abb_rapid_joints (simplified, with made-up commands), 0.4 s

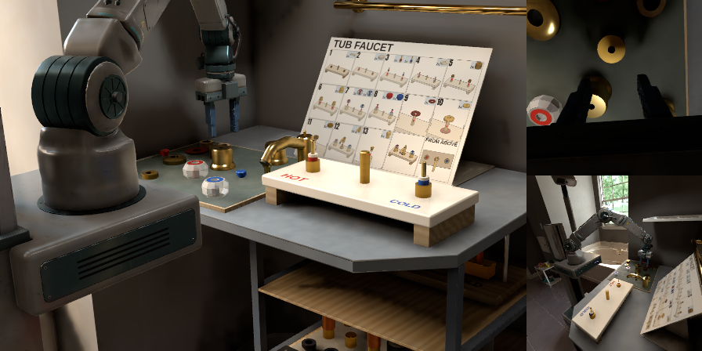R joints -19 51 13 79 -13 52 -46, 605 276 84, 0 0 -100, 99 -16 0, 52. Torso joints 567. Base. Camera -558 -961 496, 69 66 -30, 68 -73 -4
MoveAbsJ [-18.6,51.1,13.4,78.9,-13.2,51.7,-45.6], v10, fine, tool0;
g_MoveTo 51.6;
Set_torso [566.9];
Set_base [0.0,0.0,0.0];

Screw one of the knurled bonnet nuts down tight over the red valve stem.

MoveAbsJ [-20.9,55.4,14.2,73.7,-14.4,52.9,-47.4], v100, fine, tool0;
